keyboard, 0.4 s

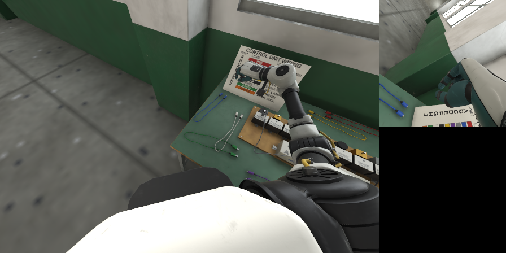R 265 453 582, -13 85 52, -75 -42 51, 0, tips 15 37 125, 16 56 126, 7 44 74, -9 40 66, -21 39 59. Base. Head -12 57. Camera 702, 0 85 52, 100 0 0

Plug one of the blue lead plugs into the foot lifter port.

> f35
